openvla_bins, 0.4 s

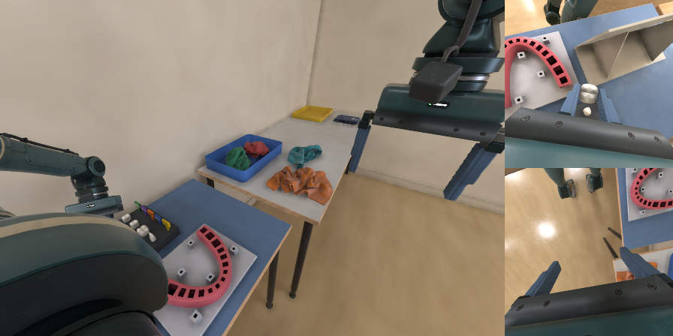R 219 10 276, 0 85 52, -82 -30 49, 110. L -407 205 504, 22 98 -2, -92 20 -33, 32. Base. Camera 646, 0 -85 -52

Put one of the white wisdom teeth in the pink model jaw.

128 128 128 128 128 128 255 146 145 136 128 77 98 68 128 128 128
